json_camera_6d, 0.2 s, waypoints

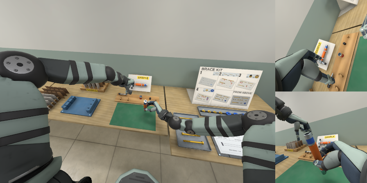R 53 100 609, -88 13 46, 15 -83 53, 16, tips 12 25 105, 18 52 105, 4 54 105, -11 52 102. L -52 -17 641, -5 59 80, -53 66 -52, 46, tips 13 1 105, 12 -79 107, 5 -37 62, -8 -34 55. Base. Camera 611, 0 -72 -69
{"right": {"position": [0.053, 0.100, 0.609], "rotation": [-0.453, -0.536, -0.712, 0.153, -0.834, 0.531], "gripper": 0.016, "thumb": [0.012, 0.025, 0.105], "index": [0.018, 0.052, 0.105], "middle": [0.004, 0.054, 0.105], "ring": [-0.011, 0.052, 0.102]}, "left": {"position": [-0.052, -0.017, 0.641], "rotation": [0.844, 0.454, -0.285, -0.534, 0.663, -0.524], "gripper": 0.046, "thumb": [0.013, 0.001, 0.105], "index": [0.012, -0.079, 0.107], "middle": [0.005, -0.037, 0.062], "ring": [-0.008, -0.034, 0.055]}, "base": [0.000, 0.000, 0.000]}

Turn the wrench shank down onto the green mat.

{"right": {"position": [0.051, 0.100, 0.608], "rotation": [-0.529, -0.418, -0.738, 0.026, -0.878, 0.478], "gripper": 0.001, "thumb": [0.014, 0.045, 0.097], "index": [0.017, 0.040, 0.101], "middle": [0.003, 0.048, 0.103], "ring": [-0.011, 0.050, 0.101]}, "left": {"position": [-0.069, -0.021, 0.668], "rotation": [0.901, 0.411, -0.140, -0.413, 0.709, -0.571], "gripper": 0.042, "thumb": [0.013, -0.003, 0.104], "index": [0.012, -0.076, 0.105], "middle": [0.005, -0.036, 0.062], "ring": [-0.008, -0.034, 0.056]}, "base": [0.000, 0.000, 0.000]}
